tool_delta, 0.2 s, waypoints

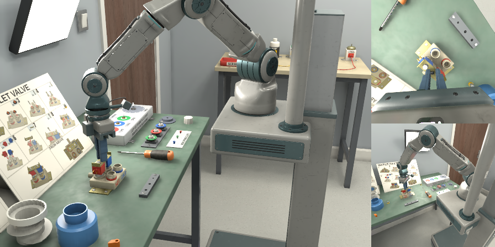R -248 517 1066, 0 100 -1, 58 -1 -81, 13. Base. Camera 603, 0 36 93, 100 0 0

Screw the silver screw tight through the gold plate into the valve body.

R499501493500500472505 B500500500
